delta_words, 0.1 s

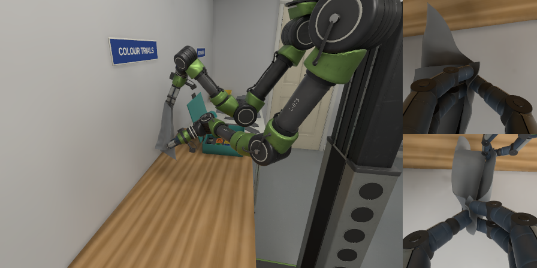R -146 242 986, -40 91 7, -9 4 -100, 0, tips 0 -5 141, 12 8 144, -12 7 144. L -158 447 932, -68 58 45, -55 0 -83, 0, tips 0 6 146, 12 -4 147, -12 -3 148. Base. Camera 1494, 0 38 92, 100 0 0

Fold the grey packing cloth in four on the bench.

R right 1 tipaway 0t500512494i500490496m500491495 L up 1 near 2 tipaway 0t500478487i500518491m500519490 B500500500
